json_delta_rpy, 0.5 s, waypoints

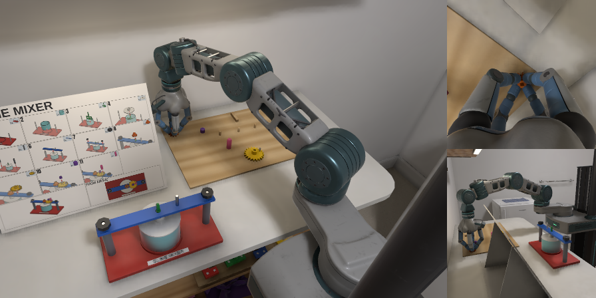R 719 179 34, 0 0 -100, 99 -13 0, 12, tips 0 -15 156, 16 0 157, 0 16 157, -15 0 157. Base. Camera -136 425 736, 66 -34 -66, -41 -91 6

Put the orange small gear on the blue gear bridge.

{"arm": {"position": {"x": -19.9, "y": -16.2, "z": 13.0}, "rotation": {"roll": 0.0, "pitch": 0.0, "yaw": 1.4}, "grip": 0.00, "thumb": {"thumb_x": 0.0, "thumb_y": 11.0, "thumb_z": -5.1}, "index": {"index_x": -16.0, "index_y": 0.0, "index_z": -9.0}, "middle": {"middle_x": 0.0, "middle_y": -17.0, "middle_z": -9.0}, "ring": {"ring_x": 17.0, "ring_y": 0.0, "ring_z": -10.0}}}
